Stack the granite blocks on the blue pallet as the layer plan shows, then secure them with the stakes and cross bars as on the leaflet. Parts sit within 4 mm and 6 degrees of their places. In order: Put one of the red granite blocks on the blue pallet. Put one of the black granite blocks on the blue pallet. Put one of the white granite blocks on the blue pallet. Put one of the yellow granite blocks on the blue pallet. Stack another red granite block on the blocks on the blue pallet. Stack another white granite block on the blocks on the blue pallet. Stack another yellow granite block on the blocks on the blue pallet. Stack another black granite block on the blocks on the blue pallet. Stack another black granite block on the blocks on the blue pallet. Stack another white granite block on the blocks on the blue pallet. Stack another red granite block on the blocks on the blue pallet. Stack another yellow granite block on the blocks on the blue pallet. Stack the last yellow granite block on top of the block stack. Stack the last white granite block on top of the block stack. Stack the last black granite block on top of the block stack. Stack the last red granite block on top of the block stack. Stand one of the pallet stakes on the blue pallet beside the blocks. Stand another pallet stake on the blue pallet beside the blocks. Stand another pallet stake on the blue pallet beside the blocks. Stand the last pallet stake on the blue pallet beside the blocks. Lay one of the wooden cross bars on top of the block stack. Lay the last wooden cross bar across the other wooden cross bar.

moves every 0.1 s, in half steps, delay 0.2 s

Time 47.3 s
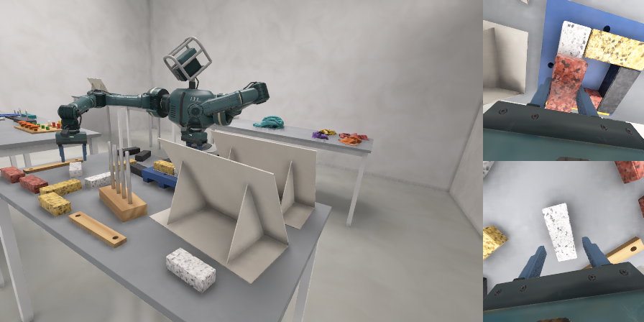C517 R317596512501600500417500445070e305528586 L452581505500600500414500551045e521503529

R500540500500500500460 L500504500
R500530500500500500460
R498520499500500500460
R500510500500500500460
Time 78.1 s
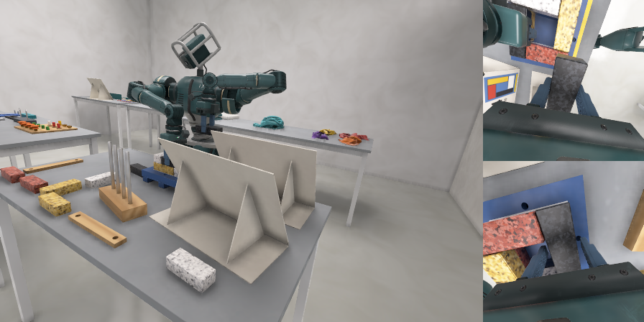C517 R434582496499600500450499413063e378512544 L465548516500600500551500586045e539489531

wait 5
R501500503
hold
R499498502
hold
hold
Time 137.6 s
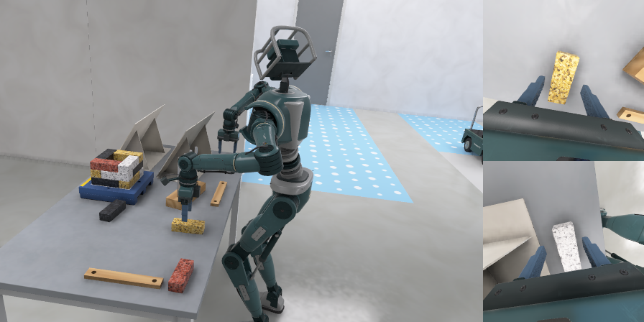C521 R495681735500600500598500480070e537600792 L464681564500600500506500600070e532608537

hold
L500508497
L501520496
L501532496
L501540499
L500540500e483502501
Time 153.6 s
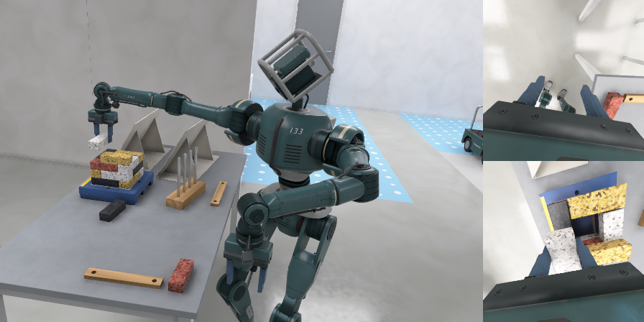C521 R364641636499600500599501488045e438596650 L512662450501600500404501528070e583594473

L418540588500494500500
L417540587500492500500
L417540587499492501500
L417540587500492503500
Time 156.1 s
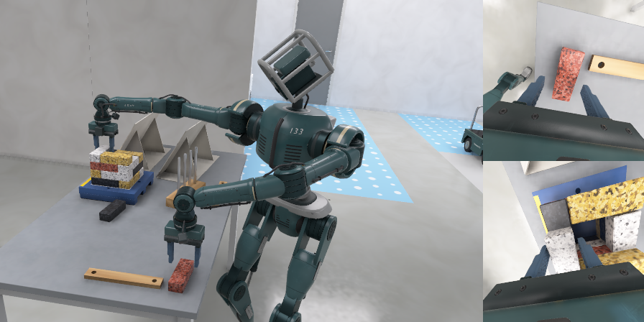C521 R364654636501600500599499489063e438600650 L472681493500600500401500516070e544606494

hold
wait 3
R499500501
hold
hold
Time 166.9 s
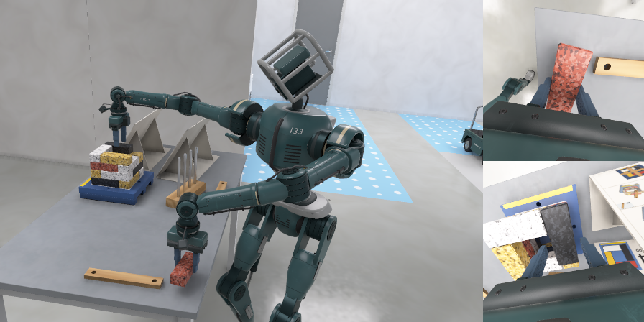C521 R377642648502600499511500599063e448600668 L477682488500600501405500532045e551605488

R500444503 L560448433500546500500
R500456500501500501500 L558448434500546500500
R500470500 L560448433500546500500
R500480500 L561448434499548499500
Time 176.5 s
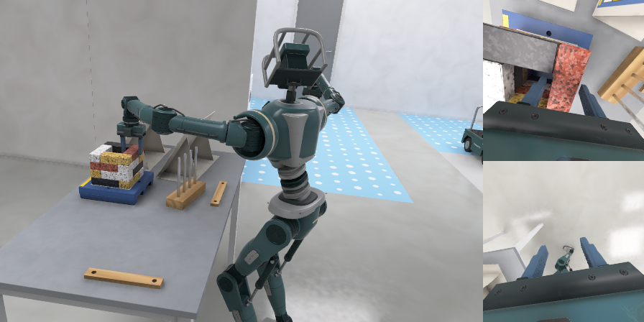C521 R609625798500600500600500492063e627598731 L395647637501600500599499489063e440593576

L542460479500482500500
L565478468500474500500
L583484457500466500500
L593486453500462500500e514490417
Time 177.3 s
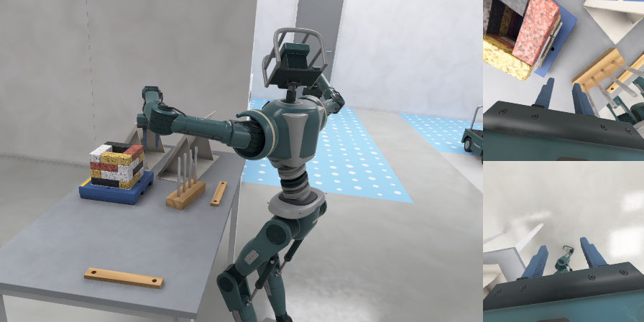C521 R609625798500600500600500493063e627598731 L423636623499600500596501529036e444586550

L593496455500462497500
L583500460500466497500
L568502468499472499500
L549504477499480499500
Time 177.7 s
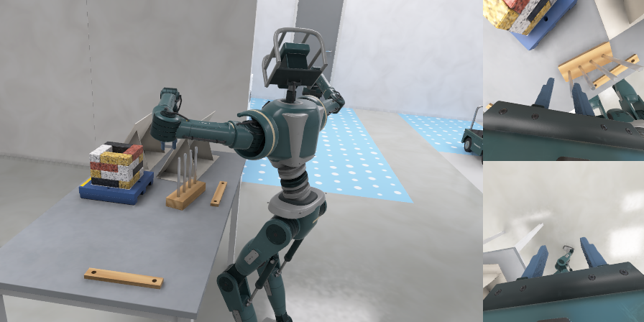C521 R609625798500600500600500492063e627598731 L443635613500600500583500556036e449588539

L531504485499488499500
L514502494501494499500
L504500498
hold
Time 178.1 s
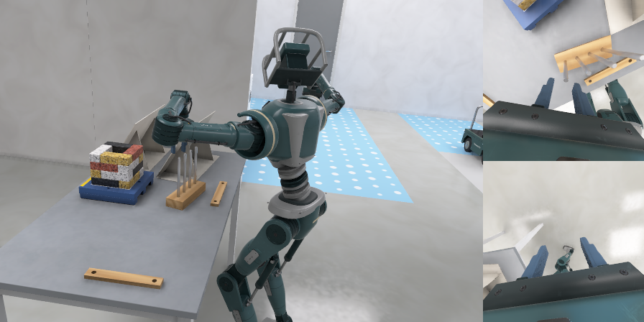C521 R609625798500600500600500492063e627598731 L449636610500600500578500562036e450589535

hold
L503508503
L504518504497500500500
L504528504e497498503
L503536503
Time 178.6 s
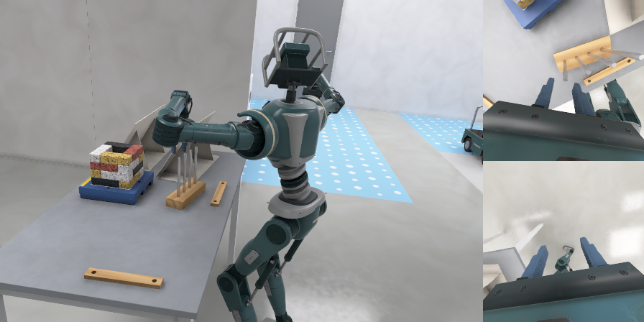C521 R609625798500600500600500492063e627598731 L449637610500600500578500562036e450589535

L501538501
L500540500
L499538499
L500534500500500500464
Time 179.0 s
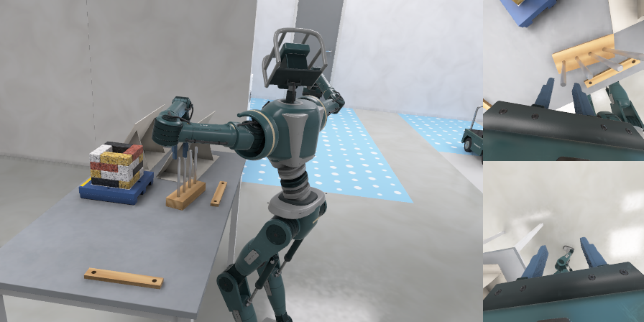C521 R609625798500600500600500492063e627598731 L450645611500600499578501562036e450590536

L500524500
L499516501
L500508500
hold
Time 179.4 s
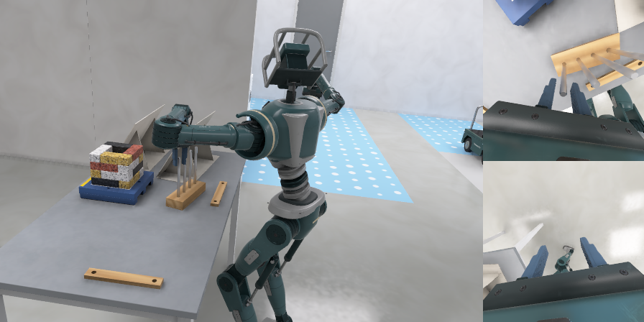C521 R609625798500600500600500492063e627598731 L450650611500600499578501562020e449592536

hold
hold
hold
hold
hold
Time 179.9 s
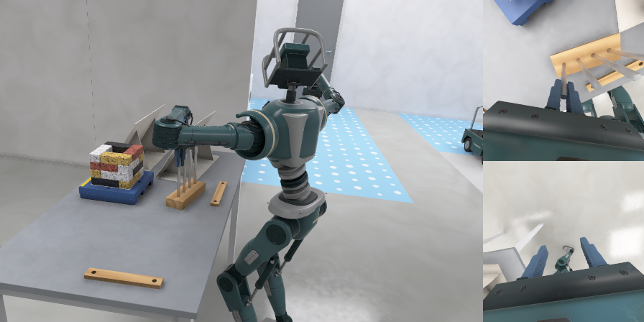C521 R609625798500600500600500492063e627598731 L450651611500600499578500562011e449592536

hold
L499500499
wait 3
R488502489500498500500 L499494499
R475502477500496500473 L499488499500500500500
R454504455500494500500 L499480499
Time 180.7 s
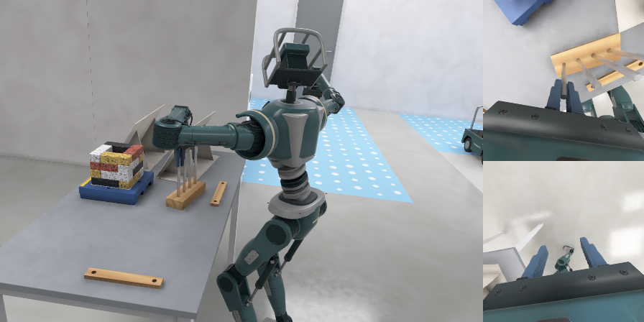C521 R608625798500600500600500493063e627598730 L449650611501600499578500562011e450592535

R435504435500490500500 L500476500
R420506418499488501500 L500472500
R413506411499488501500 L500472500
R410506409499486501500 L499472499
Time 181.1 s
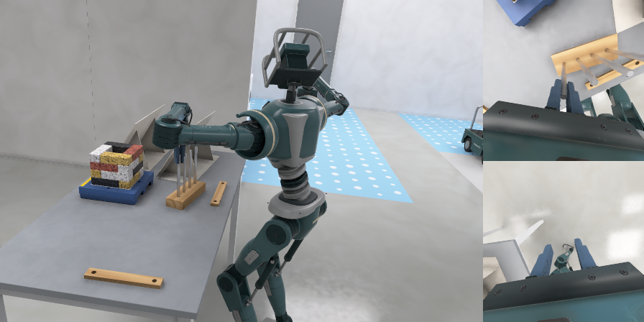C521 R594626783500600500600500500036e633600726 L449645611501600500578500562011e450591535

R409504407499486501500 L496472499499498501500
R410504409499486501500 L490472499499496501500
R409506410499486501500 L483472501500494500500
R407506409499486501500 L472478495500492500500
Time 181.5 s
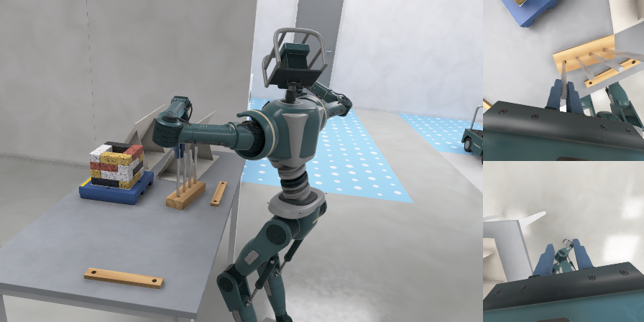C521 R578627766500600501600500509036e635600725 L448640610500600499577501563011e450590535

R407506406497486500500 L459484492500488500500
R409504407497486500500 L444490489500484500500
R407504409499486501500 L436492490500480500500
R407506409499486501500 L432492486500480500500e501494499
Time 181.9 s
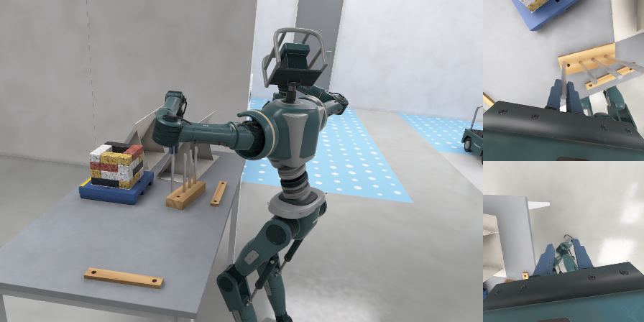C521 R560629747501600500598499519036e628599730 L440636609500600499572500569011e450589535

R409506407499486501500e424488541 L431492483500480500500e503492497
R410506409499486501500e409482539 L431492480501478501500
R410504409499488501500 L431492480501478501500
R409506407500486500500 L431492477499478501500
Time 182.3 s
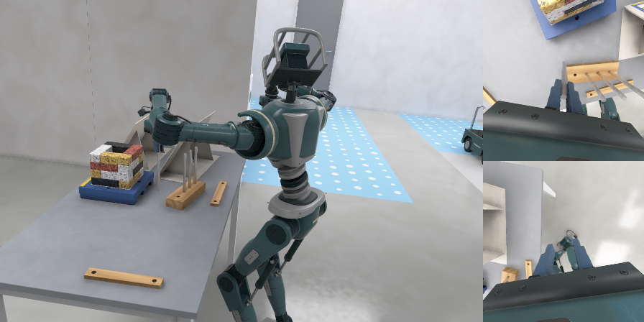C521 R541630728500600500596500528036e613597738 L426635606501600500561500580011e450588535

R409506407500486500500 L431494477499480501500
R412506410499486501500 L431496477500480500500
R410506409499486501500 L431496480501478501500
R410506409499486501500e368480489 L431498483501478501500
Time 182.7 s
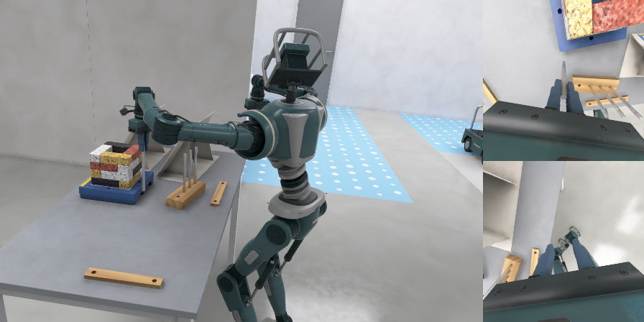C521 R523631709501600500593499537036e587594744 L411633601501600500548500588011e449589537

R410506409500488500500 L429500489499478501500
R412504410499488501500 L428500496499478501500
R410506411499486501500 L429500503500480500500
R410506411500486503500 L430502508501480501500
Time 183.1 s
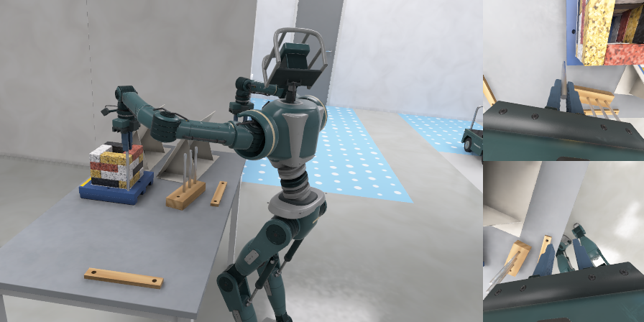C521 R504633690501600500589499546036e560590739 L396633599500600499533500594011e446588543

R412506410501486501500 L434506512499480501500
R410506409500486500500 L440506515499482501500
R409504410499486501500 L447508519500484500500
R410504411500486503500 L460506523501486501500
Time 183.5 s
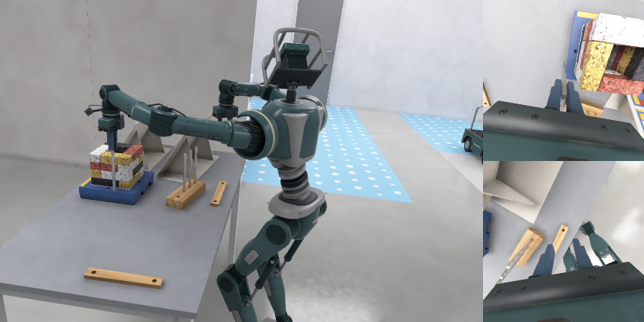C521 R484634668501600500583499556036e536589726 L381634601501600499518500598011e442587556

R413506414500488503500 L474504528500490503500
R422506425500490503500 L486502530
R434504439500490503500 L491500533500498500500
R455502458499492501500 L498500526
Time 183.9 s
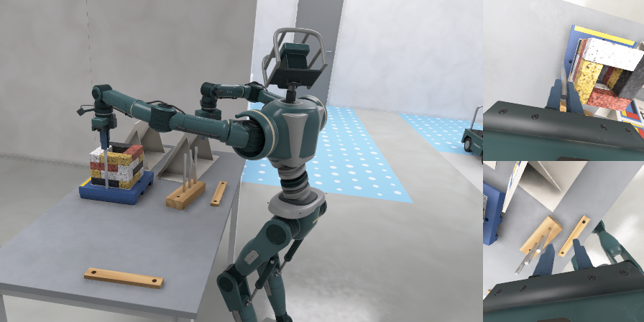C521 R467636651501600500578499562036e519589708 L376635607499600500512500599011e441588567

R471500476 L501500517
R487500491 L502500507
hold
hold
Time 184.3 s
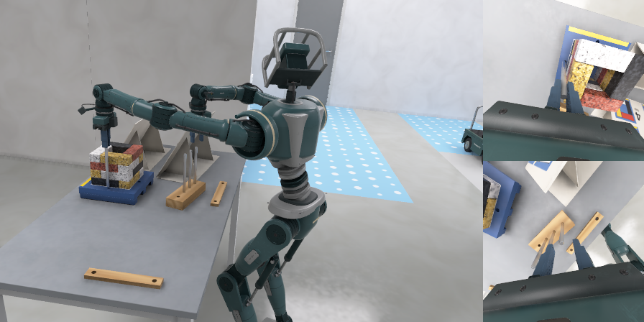C521 R462636646501600500576500565036e515589700 L376635610500600500512500599011e440588571

hold
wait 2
L500502503
L500504506
L500508508
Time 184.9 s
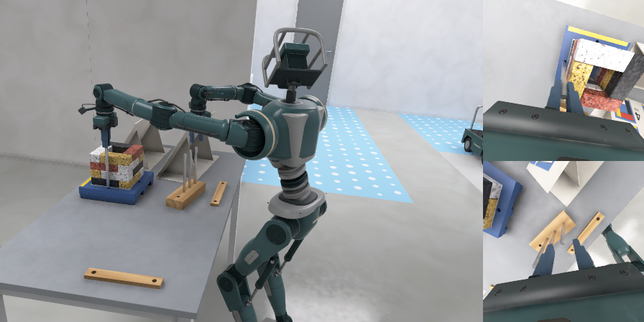C521 R462636646500600500576500565036e515589700 L376635610500600500512500599011e440588571

L500508506
L500510503
L500510500
L500510500
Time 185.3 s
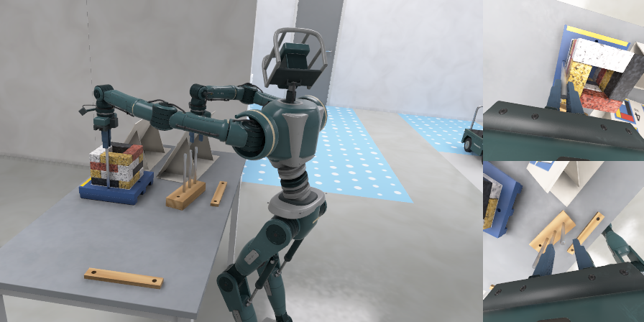C521 R462636646500600500576500565036e515589700 L376637611500600500512500599011e440589572

L500510500
L500512500
L500512500
L500510500
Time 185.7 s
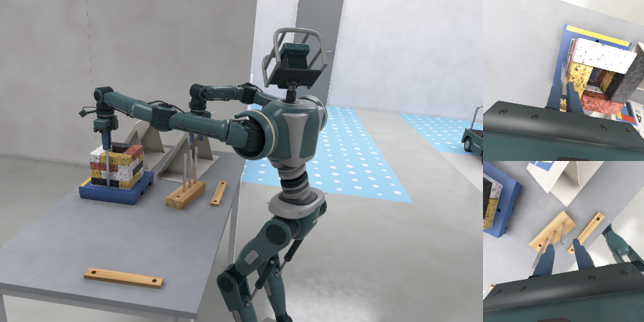C521 R462636646500600500576500565036e515589700 L376639611500600500512500599011e440590572

L500510500
L500510500
L500510500
L500510500
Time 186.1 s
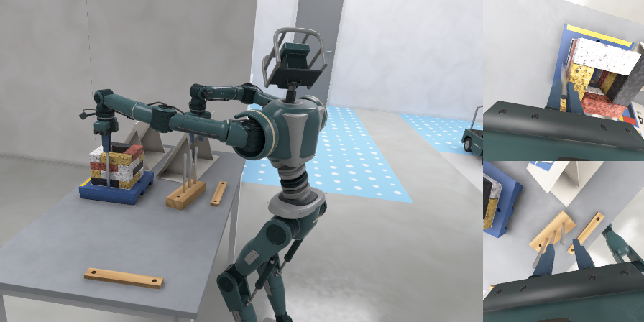C521 R462636646500600500576500565036e515589700 L376642611500600500512500599011e440591571

L500510500
L500510500
L500510500
hold
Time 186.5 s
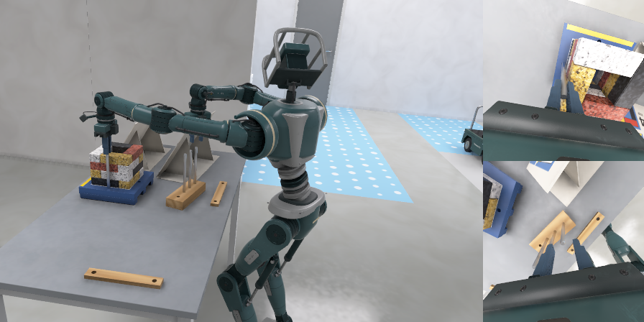C521 R462636646500600500576500565036e515589700 L376644611500600500512500599011e440592571

hold
L500504500499500499521
hold
hold
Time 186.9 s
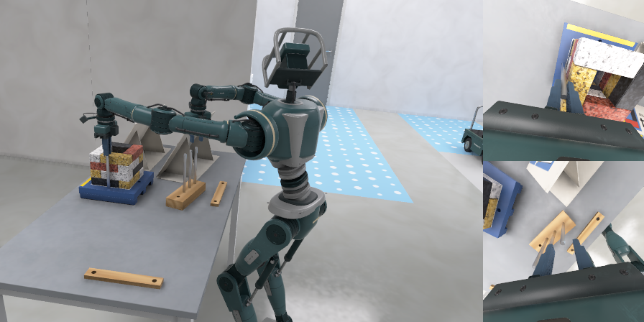C521 R462636646500600500576500565036e515589700 L376645611500600499512501599019e440592571

hold
hold
hold
hold
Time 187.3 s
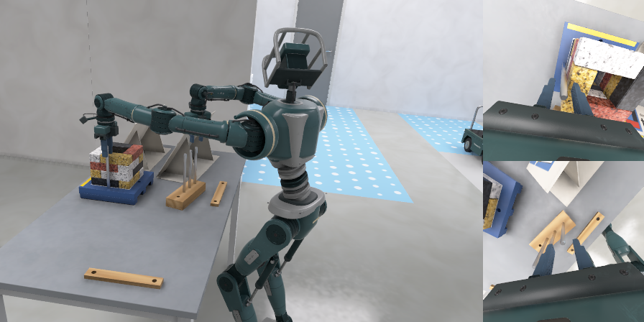C521 R462636646500600500576500565036e515589700 L376645611500600499512501599032e440592572

R500502497
R501506493501500501500
R501510490
R501514493
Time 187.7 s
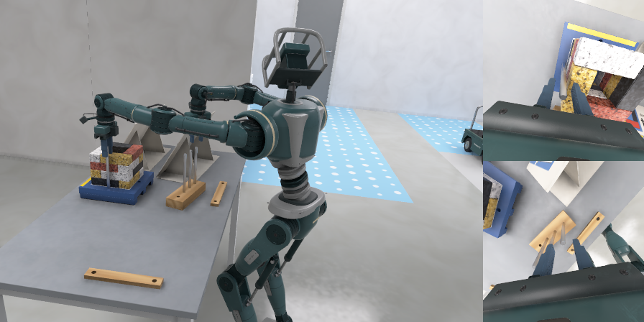C521 R462636645500600500576500565036e515589700 L376645611500600499512501599032e440592572

R501524496
R501534499
R500540500
R499540501
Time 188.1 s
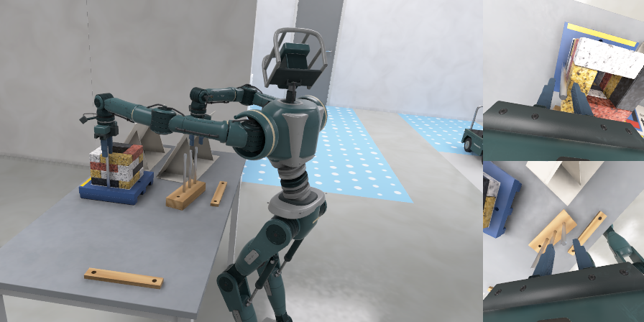C521 R463641644500600500576500565036e514591699 L376645611500600499512501599032e440592572

R500538500
R500532500500498500464
R500524500
R500516500
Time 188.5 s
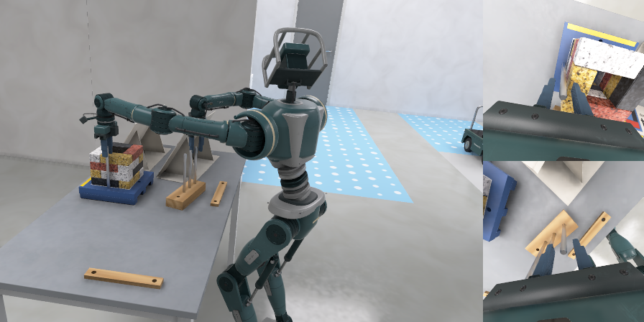C521 R463649644500600500576500565035e514595700 L376645611500600499512501599032e440592572

hold
R500502500
hold
hold
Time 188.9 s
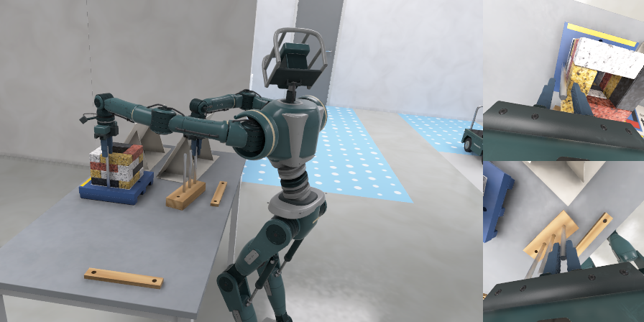C521 R463651644500600500576500565011e514596700 L376645611500600499512501599032e440592572

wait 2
R499488501 L500492500
R497478500 L500482500
R497466500 L500466500
R500462500 L500454500
R500456500 L500448500
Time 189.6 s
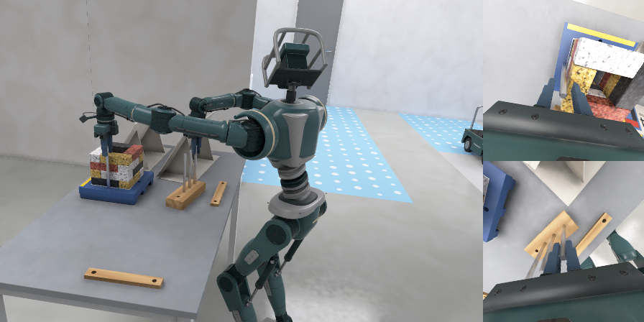C521 R462648644500600500576500565011e514594700 L376643611500600499512501599032e440591572

R501448499 L500452500
R501430499 L500468500
R499406499 L500478500501500501500
R499390499
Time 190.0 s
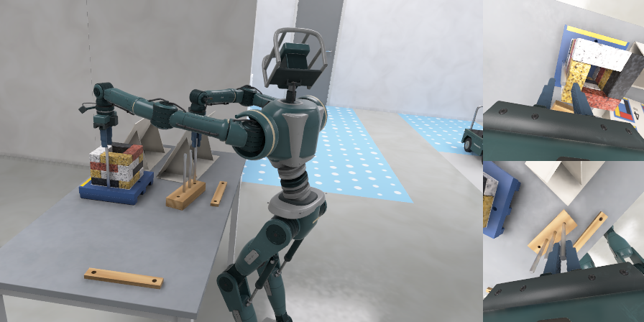C521 R463638644500600500576500565011e514588699 L376633611500600499512501599032e440587574

R501380499e512422475
R501378499e522406471
R501382499e527402465
R501398499e526420464
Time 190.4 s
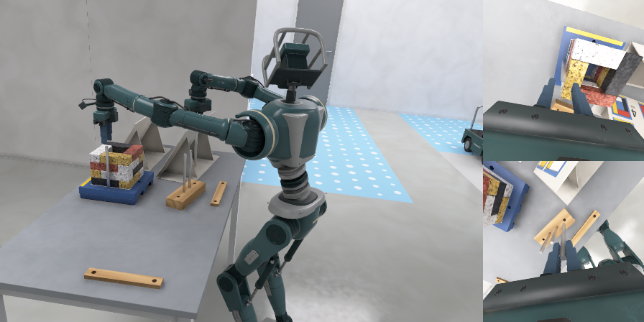C521 R462615644500600500576500565011e517573694 L376631611500600500512500599032e441586574

R501416499e523438464
R500444500e517460472
R500464500e511474483
Re505488494
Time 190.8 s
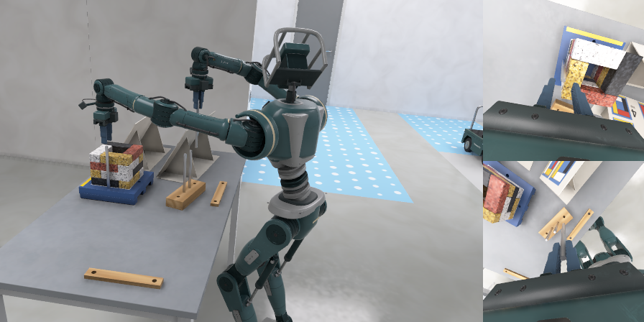C521 R462595644500600500576500565011e521559687 L376631611500600500512500599032e441586573

hold
R499500501
hold
hold
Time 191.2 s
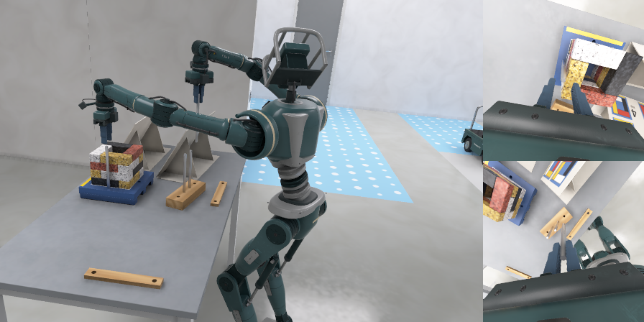C521 R463592644500600501576500565011e522558686 L376631611500600500512500599032e441586573

hold
B500499504
B499498511
B499496520
B499494528
